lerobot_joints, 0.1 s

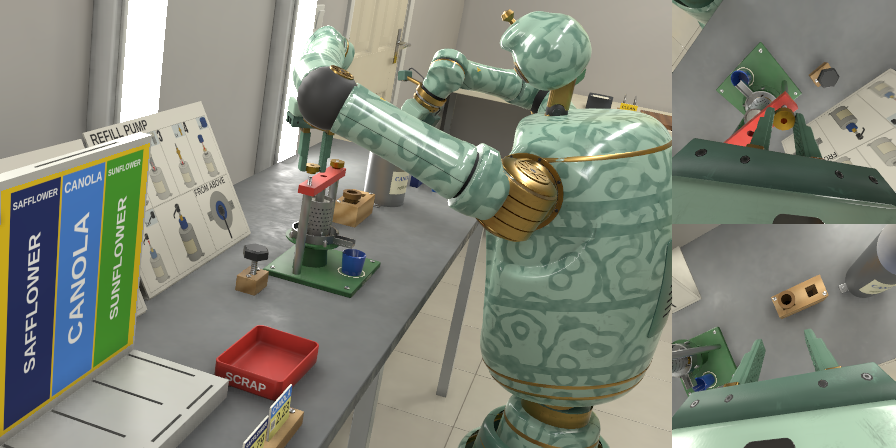R joints 124 65 -94 124 -130 103 29, 515 -288 213, 42 -2 -91, -5 -100 0, 56. L joints 125 26 -95 93 -109 115 163, 521 98 231, 0 0 -100, 71 71 0, 27. Torso joints 210. Base. Camera -173 1468 639, 40 -86 -32, -88 -46 15
{"right_j1.pos": 123.6, "right_j2.pos": 65.2, "right_j3.pos": -93.5, "right_j4.pos": 123.7, "right_j5.pos": -129.5, "right_j6.pos": 103.0, "right_j7.pos": 29.3, "right_grip.pos": 51, "left_j1.pos": 125.2, "left_j2.pos": 25.7, "left_j3.pos": -94.7, "left_j4.pos": 92.5, "left_j5.pos": -108.8, "left_j6.pos": 115.0, "left_j7.pos": 163.4, "left_grip.pos": 25, "t1.pos": 210.4, "forward.pos": 0.0, "left.pos": 0.0, "turn_left.pos": 0.0}

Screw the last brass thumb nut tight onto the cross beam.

{"right_j1.pos": 123.7, "right_j2.pos": 65.2, "right_j3.pos": -93.5, "right_j4.pos": 123.7, "right_j5.pos": -129.6, "right_j6.pos": 103.0, "right_j7.pos": 29.3, "right_grip.pos": 51, "left_j1.pos": 125.0, "left_j2.pos": 25.9, "left_j3.pos": -94.7, "left_j4.pos": 92.9, "left_j5.pos": -109.0, "left_j6.pos": 114.8, "left_j7.pos": 163.9, "left_grip.pos": 17, "t1.pos": 210.5, "forward.pos": 0.0, "left.pos": -0.2, "turn_left.pos": 0.0}
